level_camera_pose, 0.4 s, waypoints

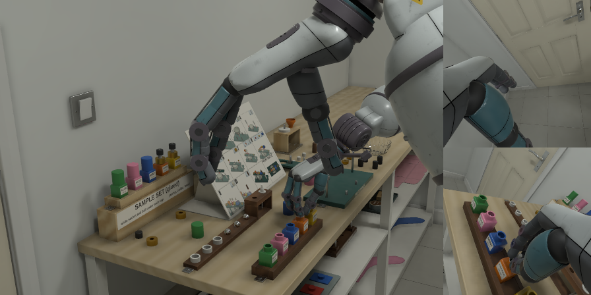R 206 642 1391, -15 99 -6, -96 -16 -24, 0, tips 21 50 152, 33 68 154, 8 71 153. L 50 215 595, 0 100 0, 100 0 -3, 119, tips 21 14 152, 30 -130 154, 6 -130 154. Base. Camera 733, -1 31 95, 100 3 0
R551660598485599494404484476000t500500500i500500500m500500500 L512554399500600500600500497119t500500500i500500500m500500500 B500500500

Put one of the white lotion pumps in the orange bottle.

R551661598485599494404484476020t500489502i500511501m501508501
